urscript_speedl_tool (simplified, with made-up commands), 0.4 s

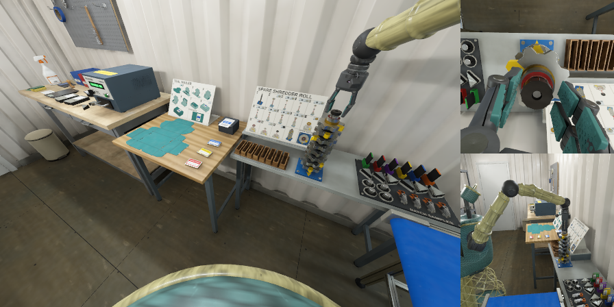R 462 282 628, 0 100 1, -72 -1 69, 50. Base. Camera 614, 0 64 76, 100 0 0

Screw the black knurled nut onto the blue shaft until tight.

speedl(in_tool([0.001, 0.001, 0.000, 0.00, 0.00, -2.03]), a=5)
rq_move(140)
set_base([0.000, 0.000, 0.000])
